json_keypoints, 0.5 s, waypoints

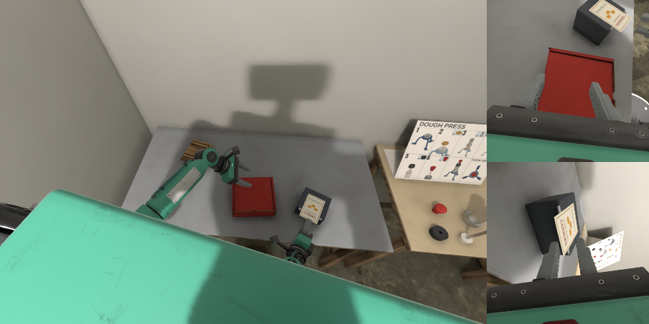R 442 -141 101, 93 -20 -30, 30 -7 95, 26. L 552 133 156, 22 -71 -67, -95 -30 1, 67. Base. Camera 122 21 917, 54 16 -83, 29 -96 0
{"right": {"points": [330.2, -116.2, 138.1, 435.1, -139.0, 79.8, 448.6, -142.2, 123.2]}, "left": {"points": [525.8, 217.7, 236.6, 510.8, 119.5, 156.4, 593.7, 146.0, 155.6]}, "base": [0.0, 0.0, 0.000]}

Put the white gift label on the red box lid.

{"right": {"points": [330.0, -116.2, 138.2, 434.9, -139.0, 80.0, 448.4, -142.2, 123.3]}, "left": {"points": [525.9, 217.8, 236.5, 514.5, 120.8, 156.4, 589.8, 144.9, 155.5]}}
